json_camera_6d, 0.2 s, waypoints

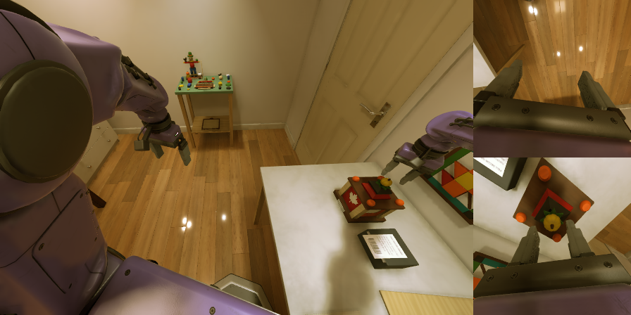R 568 66 568, 0 67 74, -72 -51 47, 46. L -210 -2 521, 0 68 74, -95 -22 20, 94. Base. Camera 712, 0 -68 -74
{"right": {"position": [0.568, 0.066, 0.568], "rotation": [-0.694, 0.537, -0.481, -0.720, -0.512, 0.468], "gripper": 0.046}, "left": {"position": [-0.210, -0.002, 0.521], "rotation": [-0.299, 0.703, -0.645, -0.954, -0.221, 0.201], "gripper": 0.094}, "base": [0.000, 0.000, 0.000]}

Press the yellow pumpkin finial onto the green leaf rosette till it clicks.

{"right": {"position": [0.544, 0.069, 0.519], "rotation": [-0.694, 0.535, -0.482, -0.720, -0.512, 0.468], "gripper": 0.046}, "left": {"position": [-0.210, -0.002, 0.521], "rotation": [-0.299, 0.704, -0.644, -0.954, -0.221, 0.202], "gripper": 0.094}, "base": [0.000, 0.000, 0.000]}
